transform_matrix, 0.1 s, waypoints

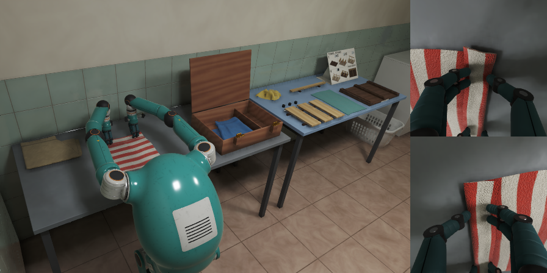R 681 -86 26, -5 -1 -100, -100 1 5, 28, tips 0 -23 146, 12 22 147, -12 22 147. L 680 84 24, -5 1 -100, 100 0 -5, 27, tips 0 23 145, 12 -22 146, -12 -22 146. Base. Camera -911 523 1153, 67 -49 -55, -55 -83 8
right matrix: -0.009 -0.999 -0.046 0.681 -1.000 0.009 -0.005 -0.086 0.006 0.046 -0.999 0.026; gripper: 0.028; thumb: 0.000 -0.023 0.146; index: 0.012 0.022 0.147; middle: -0.012 0.022 0.147
left matrix: 0.006 0.999 -0.052 0.680 1.000 -0.005 0.011 0.084 0.010 -0.052 -0.999 0.024; gripper: 0.027; thumb: 0.000 0.023 0.145; index: 0.012 -0.022 0.146; middle: -0.012 -0.022 0.146
base: 0.000 0.000 0.000

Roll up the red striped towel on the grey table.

right matrix: -0.009 -0.999 -0.043 0.681 -1.000 0.009 -0.007 -0.086 0.007 0.043 -0.999 0.022; gripper: 0.027; middle: -0.012 0.022 0.146
left matrix: 0.005 0.999 -0.053 0.680 1.000 -0.004 0.014 0.084 0.013 -0.053 -0.999 0.021; gripper: 0.028; thumb: 0.000 0.023 0.146; index: 0.012 -0.022 0.147; middle: -0.012 -0.022 0.147
